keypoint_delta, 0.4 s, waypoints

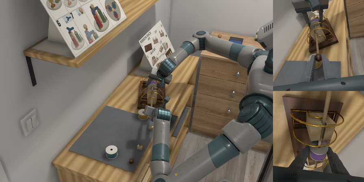R 102 986 1466, -27 83 49, -94 -35 7, 57. L 86 986 1223, -14 54 83, 94 34 -6, 21. Base. Camera 1894, 0 57 82, 100 0 0

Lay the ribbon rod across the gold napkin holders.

R499500499520506501483493503 L500500500481493501520507499 B500500500
